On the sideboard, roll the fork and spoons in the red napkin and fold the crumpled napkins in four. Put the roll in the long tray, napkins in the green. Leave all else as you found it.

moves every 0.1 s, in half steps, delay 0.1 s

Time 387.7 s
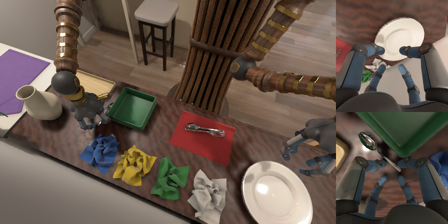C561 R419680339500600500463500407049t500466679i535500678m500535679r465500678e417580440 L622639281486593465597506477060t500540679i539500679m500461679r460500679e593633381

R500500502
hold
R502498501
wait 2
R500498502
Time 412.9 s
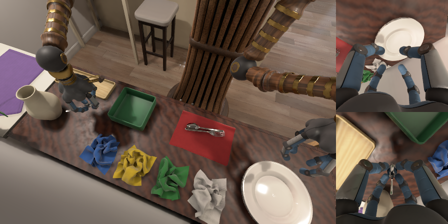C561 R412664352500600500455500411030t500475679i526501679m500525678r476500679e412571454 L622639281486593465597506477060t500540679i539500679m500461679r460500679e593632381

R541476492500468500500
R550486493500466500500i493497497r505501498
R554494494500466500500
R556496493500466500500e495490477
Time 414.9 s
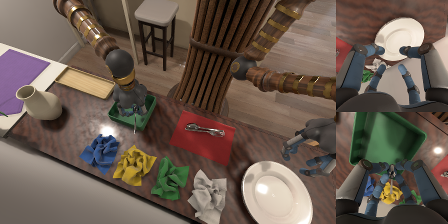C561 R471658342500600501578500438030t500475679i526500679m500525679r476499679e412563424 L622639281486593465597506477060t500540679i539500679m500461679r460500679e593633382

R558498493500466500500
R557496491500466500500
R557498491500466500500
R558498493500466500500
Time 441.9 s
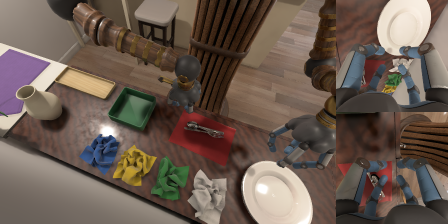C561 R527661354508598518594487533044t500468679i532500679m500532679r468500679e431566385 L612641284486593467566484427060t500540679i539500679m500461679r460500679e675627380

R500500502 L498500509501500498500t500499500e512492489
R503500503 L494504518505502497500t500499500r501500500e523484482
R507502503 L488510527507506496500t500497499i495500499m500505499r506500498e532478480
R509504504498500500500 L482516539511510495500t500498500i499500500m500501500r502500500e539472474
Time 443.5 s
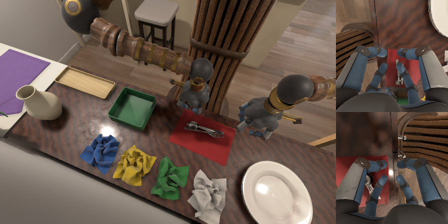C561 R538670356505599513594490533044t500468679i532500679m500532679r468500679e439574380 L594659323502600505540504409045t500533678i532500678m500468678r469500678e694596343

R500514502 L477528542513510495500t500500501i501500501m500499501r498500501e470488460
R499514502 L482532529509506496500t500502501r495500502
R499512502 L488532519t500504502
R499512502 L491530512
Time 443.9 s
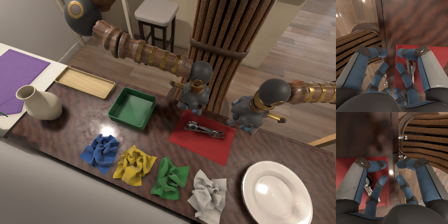C561 R538673356506599513594490533044t500468679i532500679m500532679r468500679e440576380 L589666331507599513535510407043t500532679i531500678m500469678r469500678e688595336

R500510502 L493530506
R500508502 L495530505500502500500
R499506502 L495526503
R499504502 L495522503
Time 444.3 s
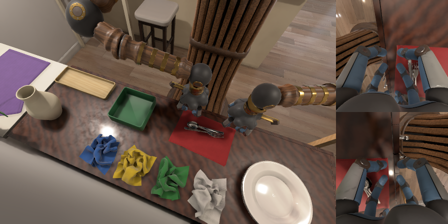C561 R538676356505599513594490533044t500468679i532500679m500532679r468500679e440577381 L588672332507599513534510407045t500533679i532500679m500468679r468500679e686597337

L495516505
R500500502 L497510505
hold
hold
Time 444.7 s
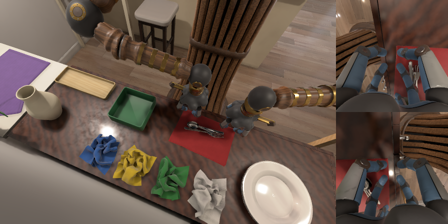C561 R538676356506599513594490533044t500468679i532500679m500532679r468500679e440577381 L587676332507599513534510406045t500533679i532500679m500468679r468500679e685598337

R499500502 L500498500
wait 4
R500502502 L500502502
R500504502 L500504502
R499506502 L499506502
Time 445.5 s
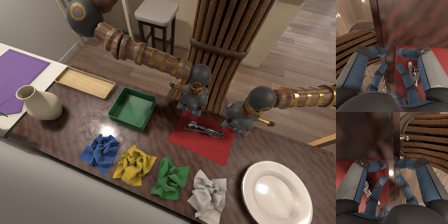C561 R538677356506599513594490533044t500468679i532500679m500532679r468500679e440578381 L587677332507599513534510406045t500533679i532500679m500468679r468500679e685598337

R499508502 L499508502
R500510502 L499510502
R500508502 L500510502
R499506502 L501508504
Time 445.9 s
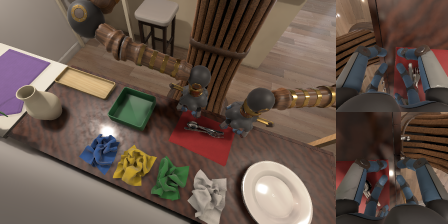C561 R538679356506599513594490533044t500468679i532500679m500532679r468500679e441579381 L587679332507599513534510406045t500533679i532500679m500468679r468500679e685599337

R499504502 L501504504
hold
R500500502
hold
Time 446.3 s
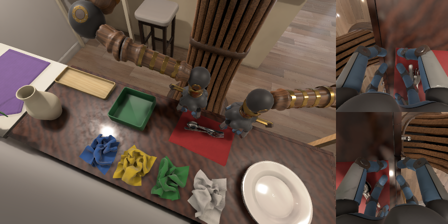C561 R538680356506599513594490533043t500469679i532500679m500532679r468500679e441579381 L587680332507599513534510406045t500532679i532500679m500468679r468500679e685599338

R499500502t500499499
hold
L499500502
hold
R500500502i498500499m500499499r502500499 Lt500499499i498500499m500502499r502500499
R502500500t500503499i493500498m500494498r506500498 L498502500t500496498i493500497m500507497r507500497
Rt500506498i489500496m500490496r510500496 L496502501t500493497i489500495m500511495r511500495
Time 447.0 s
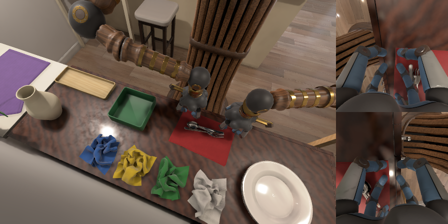C561 R538680356506599513594490533044t500468678i532500679m500532678r469500679e441579381 L587680332507599513534510406045t500532678i532500679m500468679r468500679e685599338

R500500498t500507498i489500496m500490496r510500496 L496500501t500493498i490500496m500510496r510500496
R500500498t500505498m500492497r508500497 L496498501
R501498498t500497502i505500503m500505503r495500503 L496498501i497500499m500503499
Rt500499503i505500504m500504504r496500504 L496498501t500498500i497500500m500503500r503500500
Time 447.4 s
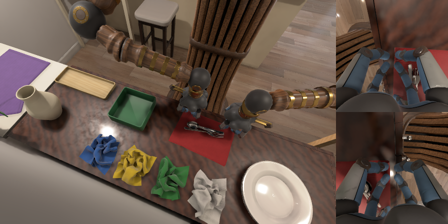C561 R538680355506599513594490533028t500474676i521500675m500522675r478500675e442579381 L587680332507599513534510406028t500525676i522500674m500478674r478500674e684599337

R502500500r496500504 L496500501
R501500498t500503501i499500502m500499502r502500502 L496500501t500498500i498500500m500502500r502500500
R501500498t500501500i498500500m500499500r501500500 L494498499t500498499i498500499m500503499r503500499
R500500498t500504498i492500497m500494497r507500497 Lt500498499i498500499
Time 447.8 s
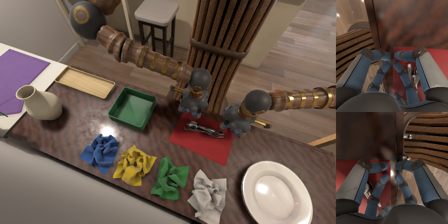C561 R539680354505599513594490533032t500474679i525500679m500525678r475500679e442579380 L586680332507599513534510406022t500523676i519500674m500481674r481500674e683600337

R500500498t500508497i488500495m500489495r511500495 L496500501t500498500i498500500
R501500498i489500494m500489495r511500494 L496500501t500500501i500500501m500499501r499500501
Rt500505498i493500496r507500496 L494498501t500503503i506500505m500495505r495500505
R502500500t500503499r504500499 L494498501t500501503i504500505
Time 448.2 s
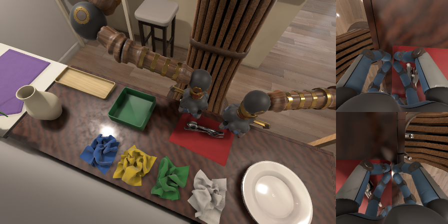C561 R539680353506599513594490533015t500482676i515500675m500516675r485500675e443579380 L585681331507599513534510406018t500521676i517500674m500483674r483500674e683600336

R501500498i498500500 Lm500498504r498500504
R501500498m500498500 L496500501t500497501i497500501m500502501r502500501
R501498498t500501500i498500500 L496500501t500496501i495500500m500504500r504500500
Rm500497499r502500499 L496500501t500496501i495500500m500505500r504500500
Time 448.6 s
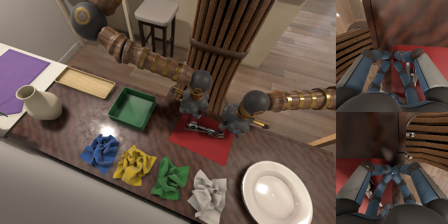C561 R539680353506599513594490533010t500484675i512500673m500514673r488500674e443580379 L584680331507599513534510406023t500521678i521500679m500479679r479500679e682600336

Rt500502499i498500499m500497499 Lt500500499i498500499m500502499r501500500
Lt500497498i493500497m500507497r506500497
Ri498501499 Lt500494497i489500495m500510495r511500495
Rt500501500 Lt500492497i488500494m500511494r512500494
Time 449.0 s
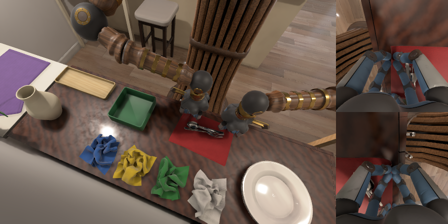C561 R540680352506599513594490533008t500485675i511499674m500513674r488500674e443580379 L583680331507599513534510406014t500517678i516500678m500484678r484500678e681600336

Li492500496m500508496r508500496
hold
Ri497500499m500497499r503500499 Li495500497m500506497r505500497
L500496502t500498499i496500498m500504498r504500498
R498496500t500502499 L500494502t500499499i497500498m500503498r503500498
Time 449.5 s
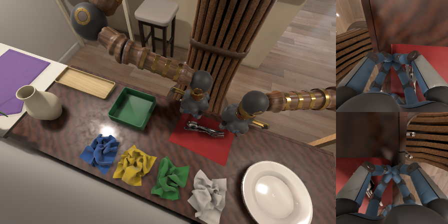C561 R540680352506599513594490533008t500485675i511500674m500512674r489499674e443579379 L583681331507599513534510406005t500513676i510500676m500489676r489500676e681600336

R498494500r503501499 L499490502t500501500i501500500m500499500r499500500
R500492500i497501499 L499488502t500506502i508499502m500492502r492500502
R500490502m500497499 L501488504t500507502i510499503m500491503r491499503
R499488502 L501490506t500507501i510500502m500491502r491500502
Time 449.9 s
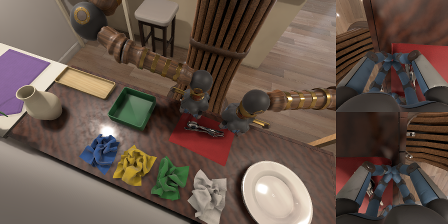C561 R539679352506599513594490533007t500485675i511499674m500512674r489499674e443579379 L583679331507599513534510406010t500515677i513500677m500486677r487500676e681600335

R498490500t500499503i505501504m500503504r495500504 Lt500505500i507500501m500494501r493500501
R500494502t500496502i504501502m500504502r496500502 L501496504498500500500t500505500i505500500m500495500r495500500
R500496502t500497503i505500504m500504503r495500504 L501498506t500505500i505500500m500495500r495500500
Rt500499501i502500501m500501501r499500501 L501498506t500505500i505500500m500495500r495500500
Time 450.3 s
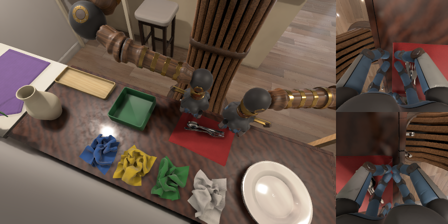C561 R539677352506599513594490533011t500484677i514500677m500515677r486500677e443578379 L584677331507599512534509406027t500523678i523500679m500477679r477500678e682600336

Rt500499501i502500502m500502502r498500502 L501498506t500504500i505500500m500495500r495500500e502506508
Rt500501499i499500499m500499499r502501499 L501498506e502506508
Rt500504498i494500497m500494497r506501497 Le500502502
Rt500501500i499500500m500499500r501500500
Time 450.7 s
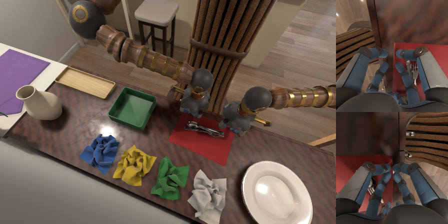C561 R539677351506599513594490533015t500482679i516500679m500517679r484500679e443578379 L584677332506599512534509406037t500528678i528500679m500472678r472500678e683600337

Rt500499501i502500501m500502501r498500501 Lt500501500i501500500
Rt500499502m500503502 L500498502
R500498502t500498501i504500501m500503501r496500501 L502498501
R505498503 L504496499498500500500m500499500
R507496503498500500500 L508494498
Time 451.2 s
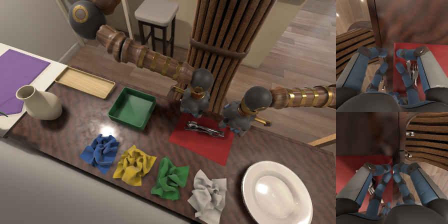C561 R539677351506599513594490533014t500483679i516500678m500517679r484500679e443578379 L584677332507599512534509406039t500530678i530500679m500471678r471500678e683600337

R507496503t500497500i504500500m500504500r496500500 L510492498499500502500
R507496503498500500500t500499500i501500500m500501500r499500500 L511492495
R507496503t500495500i505500500m500505500r495500500 L515490494496500501500
R507496503498500500500t500499500i501500500m500502500r498500500 L519488492496500501500
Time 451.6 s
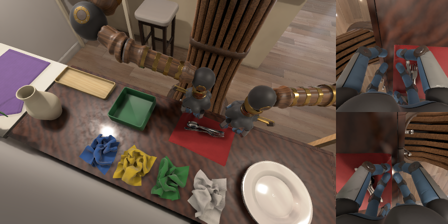C561 R541677352505599512594491533019t500480679i520500679m500519679r481500679e444578378 L587676331505599511534509406040t500530678i530500679m500470679r471500678e686599338

R509496502t500494500i506500500m500506500r494500500 L521488491497500503500
R509496502498500500500t500499500i502500500m500502500r498500500 L521488491497500503500
R509496502t500494500i507500500m500506500r494500500 L521486491496500501500
R509496502498500500500t500499499i502500500m500502500r498500500 L521486491496500501500
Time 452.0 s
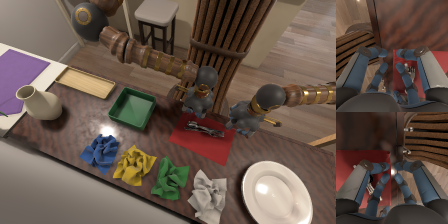C561 R543676352505599511594492533028t500476679i524500678m500524679r476500679e445579377 L591674329504600508534506406040t500530678i530500679m500470679r471500678e691595339

R507498503t500494499i507500500m500507500r493500500 L521488491497500503500
R509498502498500500500t500498500i502500500m500502500r498500500 L522488491497500503500
R513498501t500493500i507500500m500507500r493500500 L522488489496500501500
R515498501498500500500t500498500i502500500m500502500r498500500 L520488489
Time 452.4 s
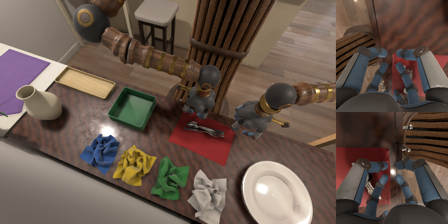C561 R545676352504599510594493533038t500471678i529500678m500529679r471500679e446579376 L596671326502600505533504406040t500530678i530500679m500470679r471500678e697592341

R516498500t500493500i507500500m500507500r493500500 L520488489498500500500
R518500500498500500500t500498500i502500500m500503500r497500500 L520488487e516490508
R520500499t500493500i507500500m500507500r493500500 L520490487498500500500
R520500499498500500500t500498500i503500500m500503500r497500500 L520490487
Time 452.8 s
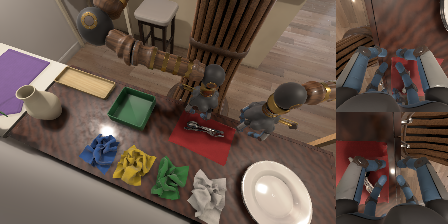C561 R549676351504600509594493533049t500465679i534500678m500534679r466500679e449580374 L601669323501600504533503406040t500530678i530500679m500470679r471500678e701588343

R518502498t500493500i507500500m500507500r493500500 L520488487498500500500
R518502498498500500500t500498500i503500500m500503500r497500500 L522488487
R520500497t500493500i507500500m500507500r493500500 L522490487498500500500
R520500497498500500500t500498500i503500500m500502500r498500500 L520490487496500501500
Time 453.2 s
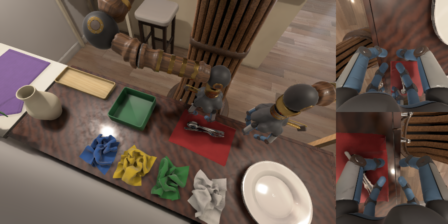C561 R553676350503600508594494533059t500460679i539500678m500539679r461500679e453582372 L605667320501600503533502406040t500530678i530500679m500470679r471500678e705585345

R518500498t500493500i507500500m500507500r493500500 L518488490
R520502499498500500500t500498500i503500500m500503500r497500500 L518490490
R520502499t500494500i506500500m500507500r493500500 L514492491
R518500498498500500500t500498500i502500500m500502500r498500500 L513492493498500500500
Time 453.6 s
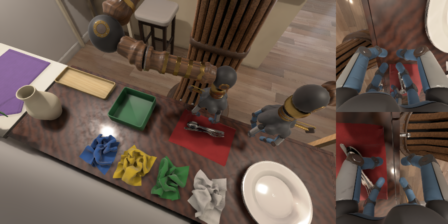C561 R558676349503600507594495533072t500454679i546500678m500546679r454500679e458583369 L610665316500600501533501406040t500530678i530500679m500470679r471500678e708582346

R516500498t500494500i506500500m500506500r494500500 L511492495
R514500499t500498500i503500500m500502500r498500500 L507494496
R510500500498500500500t500496500i504500500m500504500r496500500 L504496499
R506500501t500498500 L502498500
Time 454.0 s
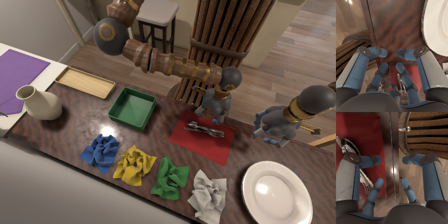C561 R562677348502600506594496533082t500449679i551500678m500551679r449500679e461584367 L612663314500600500533500406040t500530678i530500679m500470679r471500678e710580347

hold
hold
hold
hold
hold
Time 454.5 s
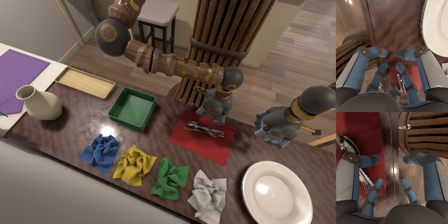C561 R563677348502600506594496534086t500447679i553500679m500553679r447500679e462585367 L613663314500600500533500406040t500530678i530500679m500470679r471500678e710580347

hold
R497498503
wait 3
R500500502
R500502502
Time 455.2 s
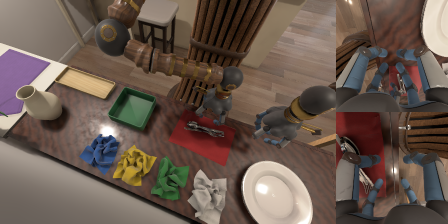C561 R563677348502600506594496534086t500447679i553500679m500553679r447500679e462584367 L613663314500600500533500406040t500530678i530500679m500470679r471500678e710580347

R499504502
R499506502
R499508502
R500510502
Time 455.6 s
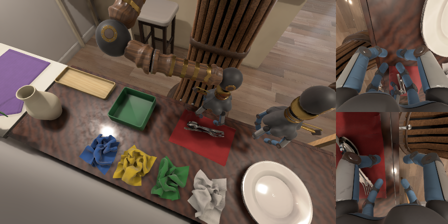C561 R563678348502600506594496533086t500447679i553500679m500553679r447500679e462585367 L613663314500600500533500406040t500530678i530500679m500470679r471500678e710580347

R500510502
R499508502
R499504502
hold
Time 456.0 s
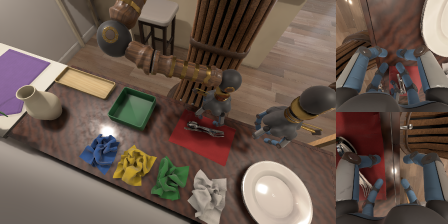C561 R563680348502600506594496534086t500447679i553500679m500553679r448500678e463586368 L613663314500600500533500406040t500530678i530500679m500470679r471500678e710580347

R499502504
hold
Rr499500501
hold
R499502502t500502500i498500500m500498500r501500501
Rt500503499i496500499m500495499r504500499
R498502500t500508498i489500497m500488497r511500497
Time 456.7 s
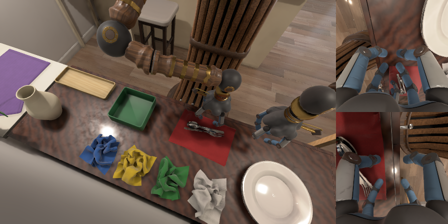C561 R563680348502600505594496534084t500448679i552500678m500552679r448500678e463586368 L613663314500600500533500406040t500530678i530500679m500470679r471500678e710580347

R498502500t500512497i483500495m500482495r517500495
R498500500t500511497i484500496m500484495r516500496
R498500499t500509498i488500497m500488497r512500497
R496500499t500504500i495500500m500496500r505500500
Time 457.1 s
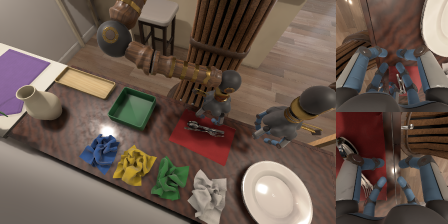C561 R563681347502600506594496534054t500460675i535500674m500534674r465500674e463586368 L613663314500600500533500406040t500530678i530500679m500470679r471500678e710580347

R496498499t500492504i510500505m500510505r490500505
R498498499t500496503i505500504m500505504r495500504
Rt500497503i507500504m500508504r493500504
R498500499t500501500i498500500m500498500r502500500
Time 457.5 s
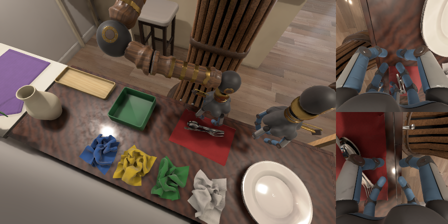C561 R562681347502600506594496534060t500459678i539500678m500538678r461500677e463586368 L613663314500600500533500406040t500530678i530500679m500470679r471500678e710580347

Rt500506498i490500497m500490497r510500497
R498502499t500511496i482500493m500482493r517500494
R498500499e499494496
Rt500507498i490500496m500490496r510500496
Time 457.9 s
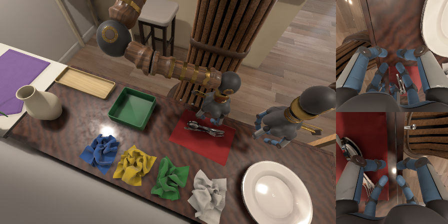C561 R562681346502600506594496533040t500467675i527500674m500527674r473500674e463586368 L613663314500600500533500406040t500530678i530500679m500470679r471500678e710580347

R498498500t500504499i495500499m500495499r505500498
R498500499t500495505i510500507m500511507r490500507
Rt500495505i512500507
R496498501t500495503i507500504m500507504r493500504
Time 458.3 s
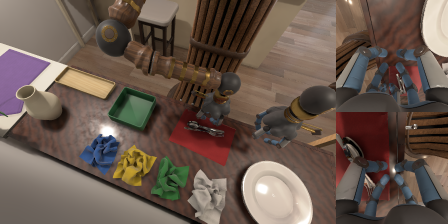C561 R562681345502600506594496534037t500470676i526500676m500526676r474500676e462585367 L613663314500600500533500406040t500530678i530500679m500470679r471500678e710580347

R496500501t500498502i504500502m500504502r496500502
Rt500498502i502500501r496500502 L499498502
Rr495500502
hold
Rt500497501r495500501
R499496502t500496501r495500501 L497500503
